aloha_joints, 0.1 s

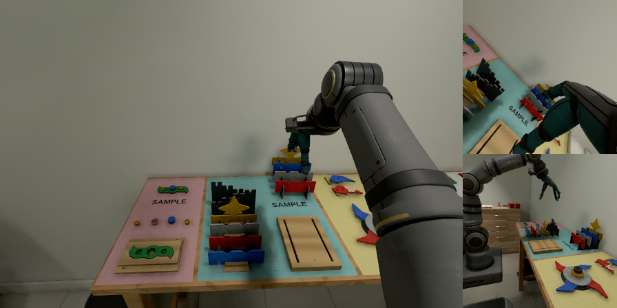R joints -1 -7 -7 75 3 75 -6, 441 -19 277, 0 0 -100, 100 0 0, 81, tips 13 -10 103, 18 89 104, 3 90 105. Torso joints 381. Base. Camera 30 155 529, 87 -4 -50, -4 -100 0
[-0.017, -0.122, -0.114, 1.304, 0.048, 1.316, -0.098, 1.00, 0.013, -0.010, 0.103, 0.018, 0.089, 0.104, 0.003, 0.090, 0.105, 0.381, 0.000, 0.000, 0.000]

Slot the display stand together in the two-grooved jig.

[-0.017, -0.122, -0.114, 1.303, 0.049, 1.316, -0.098, 1.00, 0.013, -0.010, 0.103, 0.016, 0.089, 0.104, 0.003, 0.080, 0.106, 0.381, 0.000, 0.000, 0.000]
